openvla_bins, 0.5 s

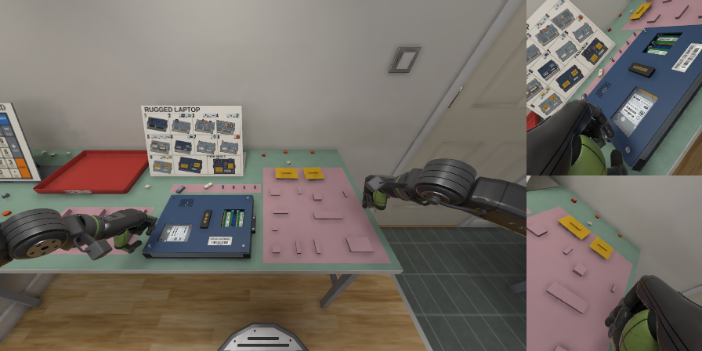R 303 87 517, 0 75 67, 1 -67 75, 0, tips 21 44 80, 17 46 124, 6 43 75, -10 41 66, -23 39 59. L -337 183 499, 0 75 66, -34 62 -71, 8, tips 18 -30 106, 18 -64 108, 6 -43 74, -9 -40 66, -22 -39 59. Base. Head 0 42. Camera 1320, 0 -74 -67

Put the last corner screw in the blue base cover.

128 128 128 128 128 128 0 128 128 128 128 128 128 128 128 128 128 128 128 128 128 128 172 79 184 127 110 113 23 128 128 128 128 128 128 128 128 128 128 128 128 128 128 128 128 128 128 128 128
